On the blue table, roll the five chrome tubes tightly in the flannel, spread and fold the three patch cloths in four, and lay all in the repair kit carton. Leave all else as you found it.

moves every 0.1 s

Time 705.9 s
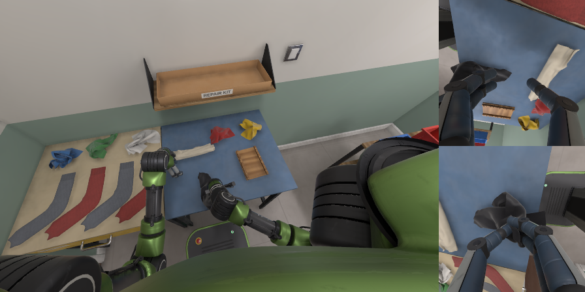C558 R490697305496598519534519408000t500496645i512501646m488502647e577651243 L443682332519598505462502593050t500534646i512467647m488467647e438658232

R505518486 L507504503498500502500
R503514490498500500500 L505503502
R501507494
hold
hold
hold
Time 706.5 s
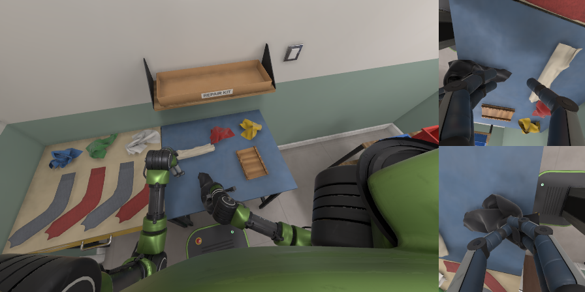C558 R491702302496599517534517408000t500496645i512501646m488502647e580651244 L445683332517598504462503592050t500534646i512467647m488467647e438658234

R501500499
hold
hold
R500497502 L501500498500500501500
R500495506499500499500 L502500496
R500491512499501499500 L503501493
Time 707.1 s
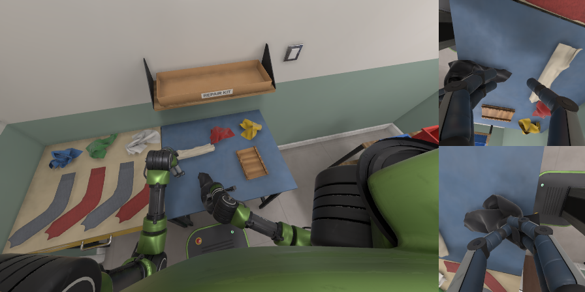C558 R492701302496599516534517408000t500496645i512501646m488502647e579651243 L445683332517599504462503592050t500534646i512467647m488467647e438658233

R501488516498501499500 L503501491500500501500
R502486520498502500500 L504502490500500502500
R503486522497502500500 L505502490
R504487524497502499500 L506503489499500502500
R504488525497502499500 L506503489
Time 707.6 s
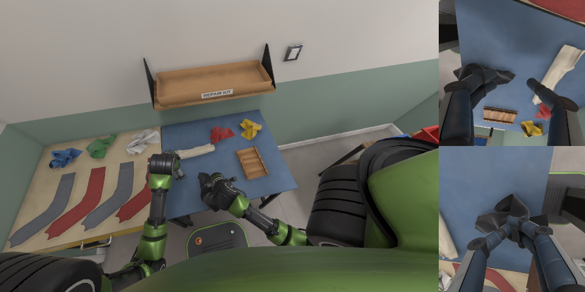C558 R493696311497599512532513406000t500496645i512501646m488502647e571653240 L447684328514599503462502592050t500534646i512467647m488467647e437658229

R505490526 L506503490499500502500
R505492527498502500500 L507503490
R506495527497502500500 L506503490500501502500
R506497527497502499500 L506503490
R507499526497501499500 L506504491500500501500
